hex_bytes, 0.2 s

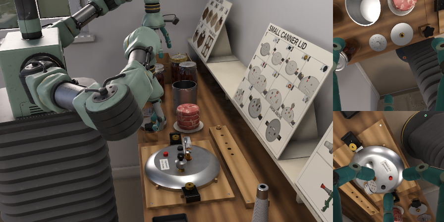R -74 464 889, 0 100 0, -60 0 80, 47, tips 0 -32 132, 28 16 132, -27 16 132. L -65 374 1376, 0 100 0, 29 0 -96, 142, tips 0 82 147, 71 -41 147, -71 -41 147. Base. Camera 673, -2 43 90, 100 5 0

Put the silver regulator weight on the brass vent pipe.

done
